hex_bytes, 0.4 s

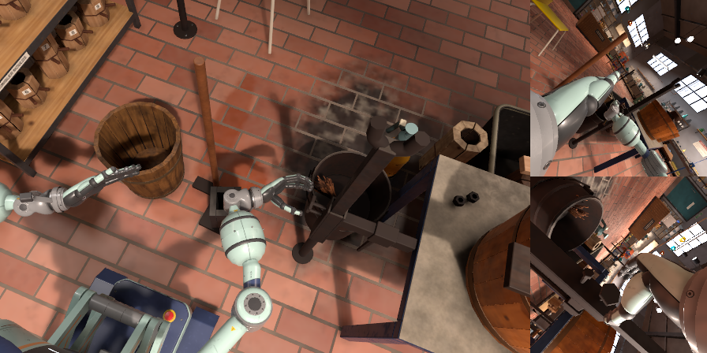R 193 1081 384, 93 -6 -37, 38 19 91, 81, tips 15 -1 124, 21 95 125, 4 94 125, -12 95 121. L -309 919 310, 89 0 -45, -45 -3 -89, 28, tips 55 -104 75, 26 -140 101, 5 -154 102, -18 -145 97. Camera 1719, 6 92 39, 100 -7 0

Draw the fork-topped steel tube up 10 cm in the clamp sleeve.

80080080080080080040280776A7FA7BF88C7EE81D5925A7819545584800800800800800800B35800800800800800800800800800800800800
